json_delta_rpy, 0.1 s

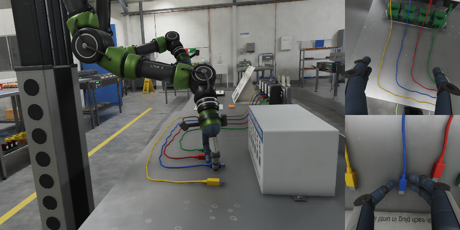R 537 -285 868, 6 3 -100, -19 98 2, 29, tips 0 -24 146, 12 22 146, -12 22 146. L 457 279 1047, 50 8 -87, 12 -99 -2, 126, tips 0 75 145, 12 -74 147, -12 -74 147. Base. Camera 555 -1018 1160, -17 96 -20, 99 16 -6

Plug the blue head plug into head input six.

{"right": {"position": {"x": 0.2, "y": 0.1, "z": -0.7}, "grip": 0.16}}
